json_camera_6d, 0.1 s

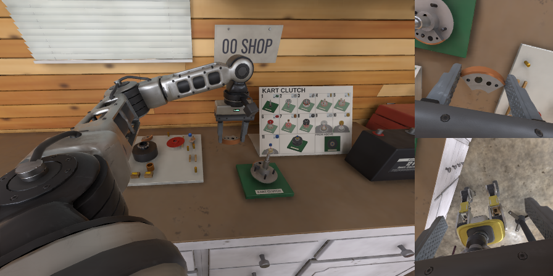R 285 3 19, 0 84 54, 64 42 -64, 110. L 78 0 507, -1 84 55, -100 3 -6, 62. Base. Head 50 33. Camera 446, 0 -84 -54
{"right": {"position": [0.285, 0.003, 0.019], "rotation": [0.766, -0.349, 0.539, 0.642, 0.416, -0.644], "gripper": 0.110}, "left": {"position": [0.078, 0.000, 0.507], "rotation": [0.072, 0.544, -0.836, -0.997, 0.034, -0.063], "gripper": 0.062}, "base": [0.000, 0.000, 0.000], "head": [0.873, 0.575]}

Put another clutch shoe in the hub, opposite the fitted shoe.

{"right": {"position": [0.285, 0.003, 0.019], "rotation": [0.766, -0.349, 0.539, 0.642, 0.417, -0.643], "gripper": 0.110}, "left": {"position": [0.126, 0.009, 0.482], "rotation": [0.072, 0.543, -0.836, -0.997, 0.037, -0.062], "gripper": 0.052}, "base": [0.000, 0.000, 0.000], "head": [0.873, 0.574]}
